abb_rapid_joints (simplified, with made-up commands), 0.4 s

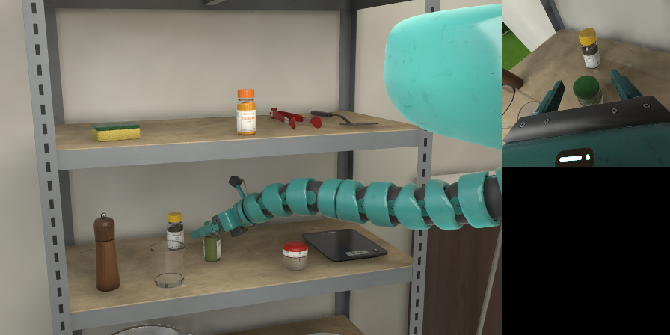R joints -25 24 -8 4 3 -9 -8, 813 372 881, 65 61 -45, 69 -73 0, 86. Torso joints 596. Camera -539 642 1328, 94 -27 -20, -28 -96 -1
MoveAbsJ [-24.7,24.3,-7.7,4.0,3.1,-8.8,-8.4], v10, fine, tool0;
g_MoveTo 85.7;
Set_torso [595.7];

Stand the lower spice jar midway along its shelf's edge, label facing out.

MoveAbsJ [-24.3,24.4,-7.9,3.8,3.5,-8.7,-8.7], v10, fine, tool0;
g_MoveTo 24.5;
